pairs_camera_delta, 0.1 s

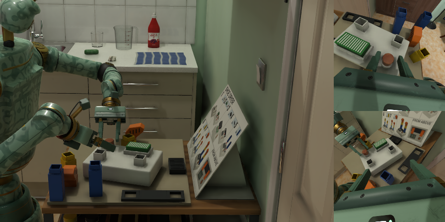R -210 95 1422, 49 34 80, 78 24 -58, 110. L -207 97 1685, 0 86 -51, -100 -1 -2, 48. Base. Camera 794, 2 -94 -35

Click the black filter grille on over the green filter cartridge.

R: position x=+22 y=-14 z=+18 rotation rx=-2.4 ry=+3.1 rz=+3.1 | L: position x=+3 y=-28 z=+14 rotation rx=+0.0 ry=+0.1 rz=+0.1 | base forward=+0 left=+0 turn_left=+0.0
